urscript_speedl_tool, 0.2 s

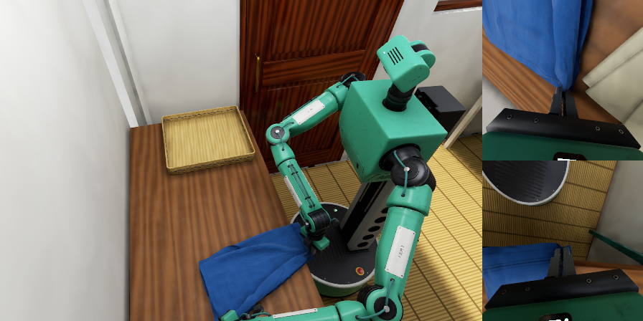R 301 1125 504, 7 99 -11, 57 -13 -81, 4. L -60 1118 220, -46 86 23, 46 45 -76, 4. Base. Camera 1944, 1 75 67, 100 -1 0

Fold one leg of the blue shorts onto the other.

speedl(in_tool([0.002, 0.003, 0.006, 0.00, 0.02, -0.03]), a=5) # right
rq_move(240) # right
speedl(in_tool([-0.002, 0.009, 0.004, -0.02, 0.00, -0.03]), a=5) # left
rq_move(242) # left
set_base([0.000, 0.000, 0.00])
